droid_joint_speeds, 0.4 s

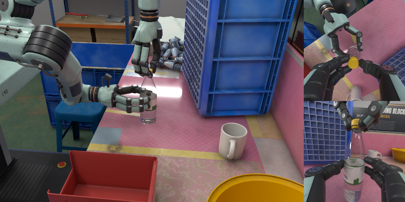R joints 15 79 21 120 39 -132 95, 677 -87 103, 100 0 0, 0 -100 0, 50, tips 0 -36 176, 15 37 178, -15 37 177. L joints -22 65 15 51 -60 93 -105, 690 -86 216, 0 0 -100, 47 88 0, 19, tips 0 21 176, 15 -22 177, -15 -18 177. Torso joints 500. Camera 792 -991 613, -9 86 -50, 99 10 1

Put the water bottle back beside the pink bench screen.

[0.00, 0.00, 0.00, 0.00, 0.00, 0.00, 0.00, 0.77, 0.000, 0.000, 0.000, 0.000, 0.000, 0.000, 0.000, 0.000, 0.000, 0.02, 0.00, 0.06, 0.02, -0.06, 0.00, -0.48, 0.97, 0.000, 0.000, 0.000, 0.000, 0.000, 0.000, 0.000, 0.000, 0.000, 0.001]
